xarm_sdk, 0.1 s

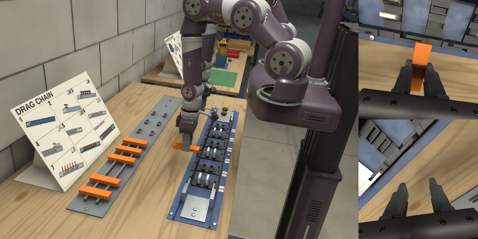R 358 -242 78, 0 1 -100, 54 84 1, 42. L 336 90 77, 1 0 -100, 0 100 0, 25. Base. Camera 164 1043 656, 19 -88 -44, -97 -25 7
right.set_servo_cartesian([357.8, -241.9, 78.0, 179.4, -0.2, 147.7])
right.set_gripper_position(379)
left.set_servo_cartesian([335.8, 90.0, 77.2, 179.8, 0.4, 179.7])
left.set_gripper_position(225)
base.move(0.0, 0.0, 0.0)

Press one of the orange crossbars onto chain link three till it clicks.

right.set_servo_cartesian([375.9, -290.8, 77.8, 180.1, 0.3, 141.7])
left.set_servo_cartesian([291.5, 57.8, 77.3, 180.2, 0.2, 179.6])
left.set_gripper_position(0)
base.move(0.0, 0.1, 0.0)
